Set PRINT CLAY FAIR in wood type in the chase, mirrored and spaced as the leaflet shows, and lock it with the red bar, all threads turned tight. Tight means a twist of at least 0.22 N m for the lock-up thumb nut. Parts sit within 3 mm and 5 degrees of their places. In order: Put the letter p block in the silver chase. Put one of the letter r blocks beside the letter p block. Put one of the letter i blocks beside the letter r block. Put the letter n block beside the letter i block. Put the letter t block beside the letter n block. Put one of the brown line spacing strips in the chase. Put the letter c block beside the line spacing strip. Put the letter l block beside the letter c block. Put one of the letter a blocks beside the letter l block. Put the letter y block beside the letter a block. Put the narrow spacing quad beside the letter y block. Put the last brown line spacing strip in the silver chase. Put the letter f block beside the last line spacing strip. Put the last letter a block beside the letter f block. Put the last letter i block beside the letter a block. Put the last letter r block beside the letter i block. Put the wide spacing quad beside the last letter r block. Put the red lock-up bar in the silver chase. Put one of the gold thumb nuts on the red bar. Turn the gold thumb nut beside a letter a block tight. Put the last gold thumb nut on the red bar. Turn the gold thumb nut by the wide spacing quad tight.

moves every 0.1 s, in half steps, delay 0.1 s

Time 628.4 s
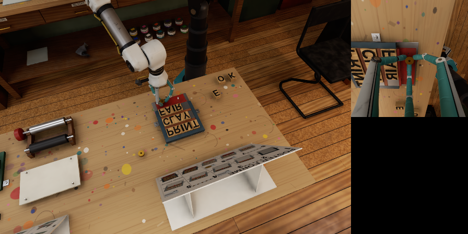C557 R483703402503600500537499593019t500484698i514509698m486508699e429576452

R499498501503658500500m522484490
R499498501503658500500
R500498503504658498500e506492494
R500498503506660500500
R500498503506656500500e504498493
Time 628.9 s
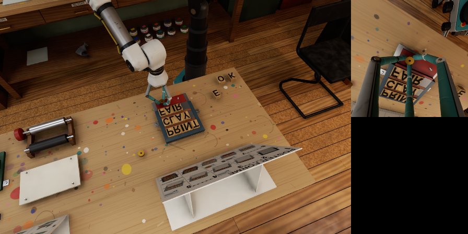C557 R483703402504600500600497509019t500484698i514509698m487508699e430574451

R500498503504634501500t500510497i486491495m514488494
R500496503503606500500t500512497i484489494m516487493
R500496503503568500500t500510497i486491495m513488494
Rt500508498i489494496m510491496
R500496503500514500500t500503499i496498499m503497499
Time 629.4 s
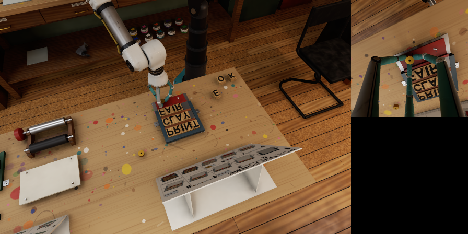C557 R482703402503600500581497442020t500484698i515509699m487508699e431572450

R500492503500500500500t500499500i500501500m499500500
R500490503497476500500i501501500m499500500
R500490503497448500500t500498500i501501500m498500500e494510506
R503492503497408500500t500498500i501500500m498501500e492516506
R503494503497376500500t500497500i502500500e493518504
